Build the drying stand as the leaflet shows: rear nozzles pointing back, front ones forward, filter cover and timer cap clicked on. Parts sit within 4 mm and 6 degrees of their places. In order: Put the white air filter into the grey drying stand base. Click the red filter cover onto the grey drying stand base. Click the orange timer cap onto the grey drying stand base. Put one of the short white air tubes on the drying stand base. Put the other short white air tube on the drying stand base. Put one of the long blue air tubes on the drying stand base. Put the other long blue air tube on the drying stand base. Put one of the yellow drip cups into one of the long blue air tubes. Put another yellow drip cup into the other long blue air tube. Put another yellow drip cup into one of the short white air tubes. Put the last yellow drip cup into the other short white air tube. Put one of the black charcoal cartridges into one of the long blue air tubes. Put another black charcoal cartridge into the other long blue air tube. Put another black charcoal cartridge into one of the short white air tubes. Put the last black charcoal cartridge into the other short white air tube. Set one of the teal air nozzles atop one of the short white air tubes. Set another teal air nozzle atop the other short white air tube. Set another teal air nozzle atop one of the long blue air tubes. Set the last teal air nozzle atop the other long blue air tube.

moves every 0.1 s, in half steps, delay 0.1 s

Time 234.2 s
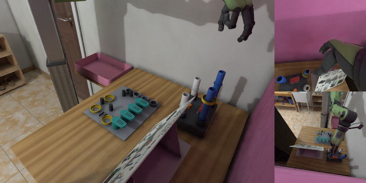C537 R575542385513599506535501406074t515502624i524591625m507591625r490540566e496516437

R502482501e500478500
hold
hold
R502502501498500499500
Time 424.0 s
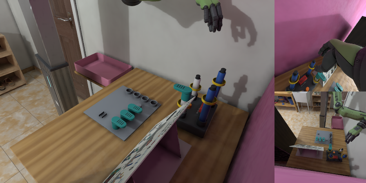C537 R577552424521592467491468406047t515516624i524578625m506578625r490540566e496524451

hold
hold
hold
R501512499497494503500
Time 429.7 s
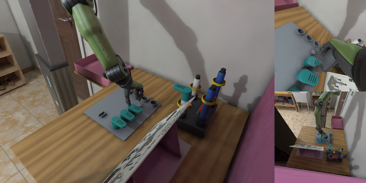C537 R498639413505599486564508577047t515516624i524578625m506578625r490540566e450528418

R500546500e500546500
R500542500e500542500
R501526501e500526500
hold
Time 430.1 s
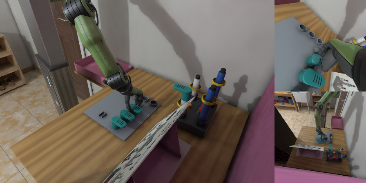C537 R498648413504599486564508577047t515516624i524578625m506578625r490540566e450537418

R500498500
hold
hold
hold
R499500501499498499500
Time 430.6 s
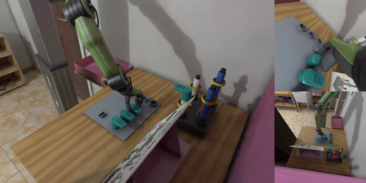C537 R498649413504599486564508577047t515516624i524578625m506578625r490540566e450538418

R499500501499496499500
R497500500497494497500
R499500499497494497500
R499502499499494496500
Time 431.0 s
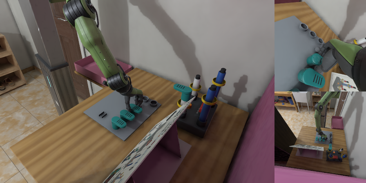C537 R498649413506599485562508578047t515516624i524578625m506578625r490540566e450538418

hold
R499500501
hold
Rt500505500i500495500m500495500
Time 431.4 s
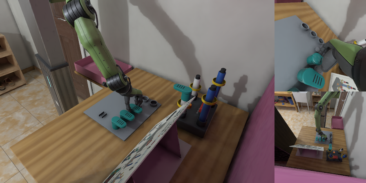C537 R498649413508599485560507580047t515516624i524578625m506578625r490540566e449539419

hold
Rt500505500m500495500
Rt500504500i500496500m500495500
Rt500504500i500496500m500495500
Rt500502500i500499500m500499500
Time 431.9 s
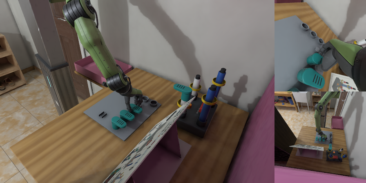C537 R498649413508599485560507580038t515520624i524573625m506573625r490540566e449538418

Rt501510498i500496499m500496498r500500498
Rt501518496i499493498m500493497r500500497
Rt502520495i499491498m500491497
Rt501520495i499490498m500490497r500500497
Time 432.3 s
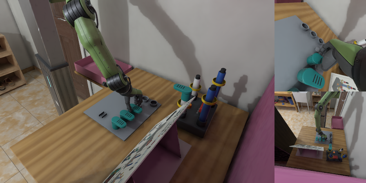C537 R498649413508599485560507580035t515522624i524572625m506572625r490540565e450538418

Rr500500497
hold
Rr500500497
R500494500
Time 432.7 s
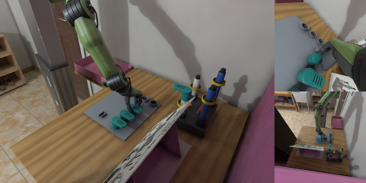C537 R498649413508599485560507580034t515523624i524572625m507571625r490540561e449538418

R500480500r500501497e500480500
R499464501e501464499
R499454501e501452499
R499454501500498500500t502519495r500501498e500454500
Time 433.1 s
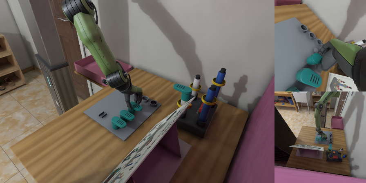C537 R498644413508599485560507580034t515522624i524572625m507571625r490541558e449535419

R499464501e500464500
hold
R500496500
hold
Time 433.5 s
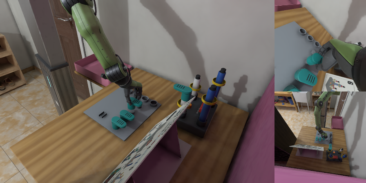C537 R498638413508599485559507580034t515523624i524572625m507571625r490542556e449528418

hold
hold
R512498508499506501500
R526498514499512501500
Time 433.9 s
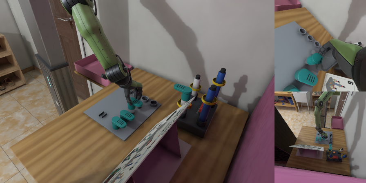C537 R498638413508599485559507580034t515523624i524572625m507571625r490542556e450528418

R544496525499516501500
R555496534500522500500
R562494541499524499500
R559494547499526499500
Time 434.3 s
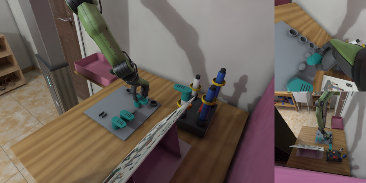C537 R507638419505599484569508571034t515523624i524572625m507571625r490542556e453527419

R551494551500526497500
R543496553500528497500
R534500556500528497500
R528500558500528494500
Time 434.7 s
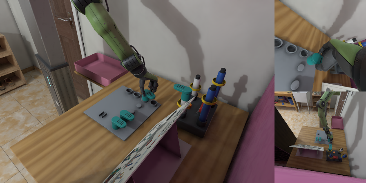C537 R517637429503598482582508557034t515523624i524572625m507571625r490542556e458526420

R520502560500528494500
R512502562500528494500
R504502561502528496500
R499500558502528496500
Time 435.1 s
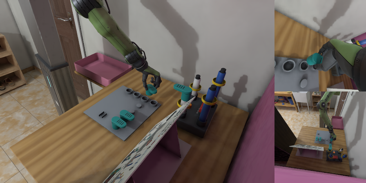C537 R521637441502598482592505539034t515523624i524572625m507571625r490542556e458529422

R494498556500530497500
R490498555500530497500
R487498555501530499500
R485496552501530499500
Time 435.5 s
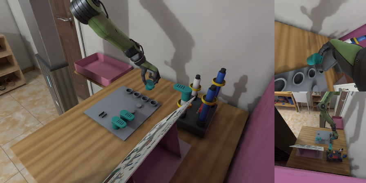C537 R519637453500598483598503519034t515523624i524572625m507571625r490542556e455535424

R482494549500530500500
R479492546500530503500
R477492543500530503500
R477490540500530503500
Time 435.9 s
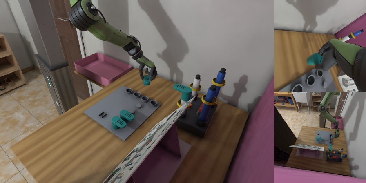C537 R516636463496599483600504497034t515523624i524572625m507571625r490542556e451543427

R477490537501530504500
R480490534503530503500
R482490527503526503500
R485490522500522503500
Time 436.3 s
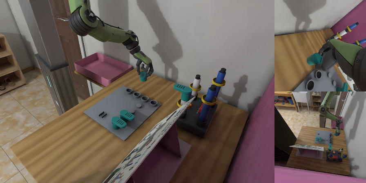C537 R511634470491599486597506476034t515523624i524572625m507571625r490542556e448550432

R488492516500516503500
R492494512501510501500
R495496507
R500498503499502501500
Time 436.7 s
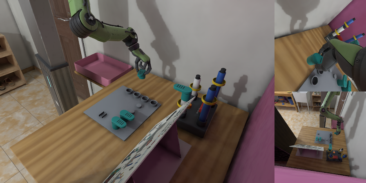C537 R509632473488598487594507466034t515523624i524572625m507571625r490542556e446553435

R500500500
hold
hold
hold
R500504500
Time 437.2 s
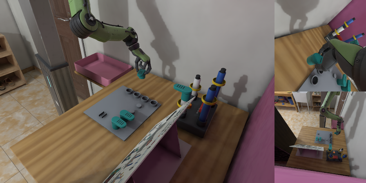C537 R509632473488598487594507465034t515523624i524572625m507571625r490542556e446554435

R500518500e500516500
R500534500e500534500
R499544501e499544499
R499542501e500544497
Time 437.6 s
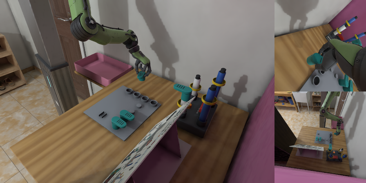C537 R509637473487598487594507466034t515523624i524572625m507571625r490542556e446557436

R499532501e500534497
hold
hold
hold
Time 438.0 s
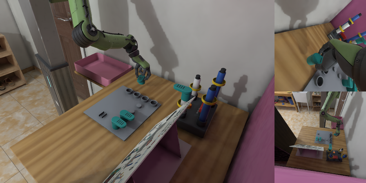C537 R509642473488598487594507466034t515523624i524572625m507571625r490542556e446564435

hold
hold
R506496497499502499500
R510490496497506497500
R514482495494510497500
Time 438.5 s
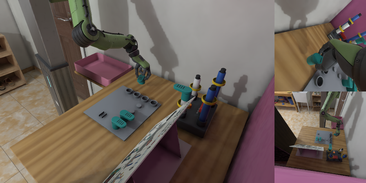C537 R509642473488598486593507465034t515523624i524572625m507571625r490542556e446564435

R517476495494514497500
R519474497496516496500
R515476502496516496500
R511480506499518496500
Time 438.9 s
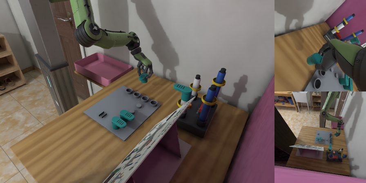C537 R512638472489598484590503457034t515523624i524572625m507571625r490542556e450564436

R509484510502518496500
R504490513504518496500
R501496516506518497500
R498502515506520497500
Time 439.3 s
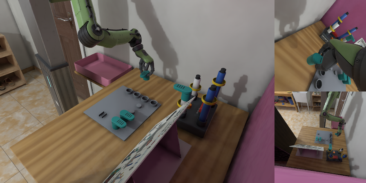C537 R514634474490599486584501446034t515523624i524572625m507571625r490542556e451566439

R496508514506520497500
R494514511506520500500
R490518507504520502500
R487520504504520502500
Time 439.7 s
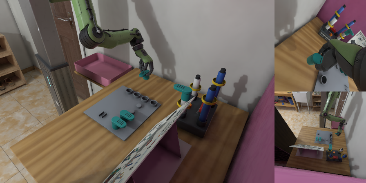C537 R513636477490599492575502434034t515523624i524572625m507571625r490542556e451569443

R486524496501518501500
R486526491500518503500
R486526488498516504500
R491522490498512504500
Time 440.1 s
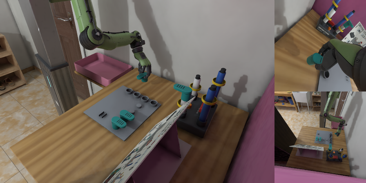C537 R511641476487599495566504425034t515523624i524572625m507571625r490542556e449572447

R493518490498508504500
R496514493
R497508497
hold
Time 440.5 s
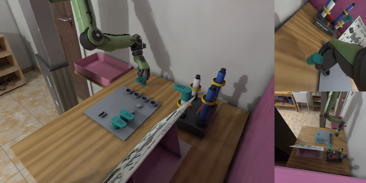C537 R509645475485599495561505421034t515523624i524572625m507571625r490542556e449574449

hold
R500500500
hold
R500502500
R500508500500502500500
R500516500501502501500
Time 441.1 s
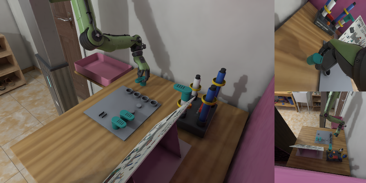C537 R509646474484599495561505421034t515523624i524572625m507571625r490542556e448574449

R500524500501502501500
R501526499503500503500
R500520500
R500512500
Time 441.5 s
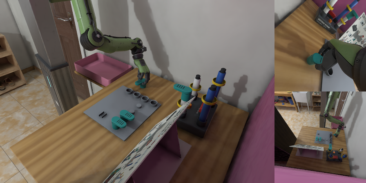C537 R509650474483598496560507420034t515523624i524572625m507571625r490542556e448575451

R500504500501502499500
hold
R500502500500500500500
hold
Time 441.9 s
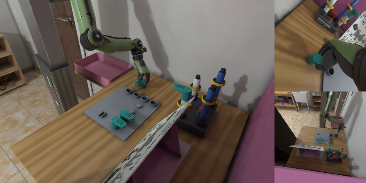C537 R509651474483599497559508420034t515522624i524572625m507571625r490542556e448576451

hold
Rt502515497i499492498m499493498r500501500
Rt501505499i500497499m500498499
Rt500499500i500501500m500501500r500499500
Rt500498500i500502500m500502500r500499500
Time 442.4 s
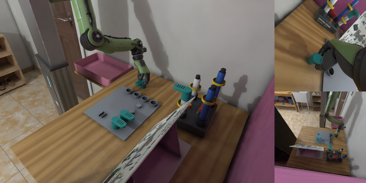C537 R509651474483599497560508420035t516521624i524572625m506571625r490543556e448576451

R499502499t500497500i500504500m500503500
Rt500496500i500504500m500504500
Rt500495500i500505500m500506500r500499504
Rr500499505
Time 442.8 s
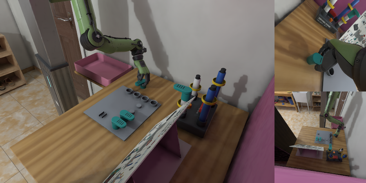C537 R509651474483598497559508420043t515518624i524576625m506575625r490542556e448576451

Rr500500507
Rr500499506
R500498500
R500488500499500499500r500499503
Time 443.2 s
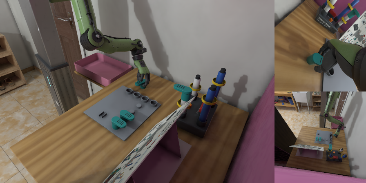C537 R509651474483598497559508420049t515515624i524579625m506579625r490540564e448576451

R500476500
R499462501496498498500
R500456503494498497500
R500460503
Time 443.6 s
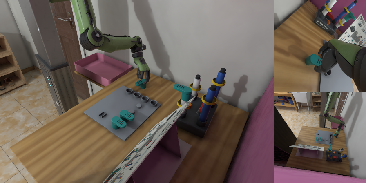C537 R509646474484599495560505420049t515515624i524579625m506579625r490540566e448574449

R500470500497500497500
R499484501
hold
R500500500
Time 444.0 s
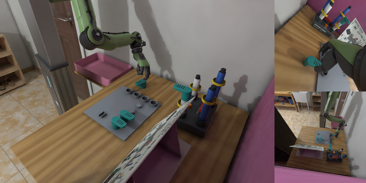C537 R509640474486599493560503420049t515515624i524579625m506579625r490540566e449573447

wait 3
B500500495
B500500482
B500500468
R499500499 B500500464
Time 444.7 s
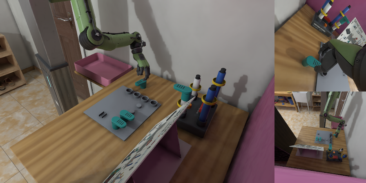C537 R508641472486599493559503419049t515515624i524579625m506579625r490540566e448573446

R499500499500500500500 B500500475
hold
hold
hold
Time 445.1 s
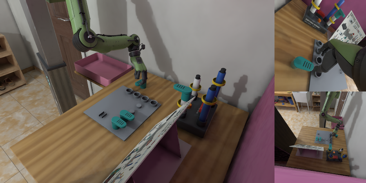C537 R505641463486599494553503415049t515515624i524579625m506579625r490540566e443573442

R502496504501496499500 B500500499
R502494507503492497500
R505490510503486497500
R506486517506482497500
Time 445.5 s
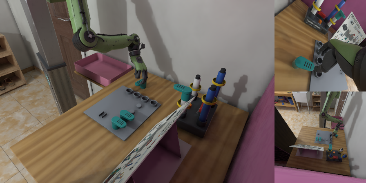C537 R505640464486599495554503416049t515515624i524579625m506579625r490540566e443572441

R508486521507480495500
R508488521507480495500
R508488518507478495500
R508490518508478494500
